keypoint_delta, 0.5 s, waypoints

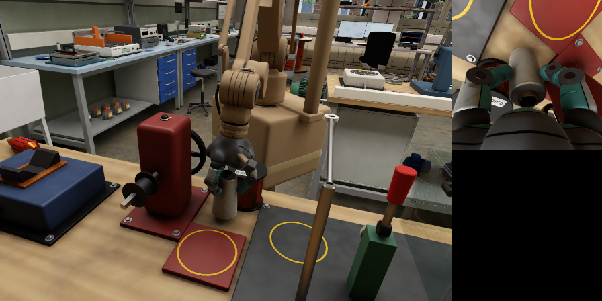R 18 362 548, -8 99 -9, -98 -6 18, 46, tips 0 -34 119, 28 16 119, -29 17 119. Camera 459, 2 45 89, 100 -5 0

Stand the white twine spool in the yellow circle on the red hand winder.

R482456436482499499513501507t500510495i488494494m514492492
